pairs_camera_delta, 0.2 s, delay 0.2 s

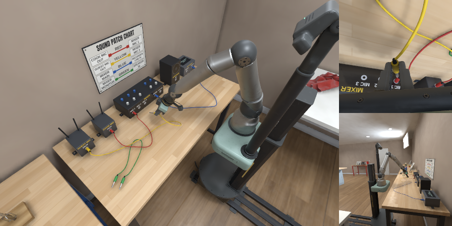R -77 -2 1063, -49 50 72, -23 72 -66, 12. Base. Camera 878, 1 -67 -74

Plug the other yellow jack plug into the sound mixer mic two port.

position x=-39 y=-6 z=+21 rotation rx=+0.2 ry=+11.2 rz=+12.9 grip=-12 | base forward=+0 left=+0 turn_left=+0.0
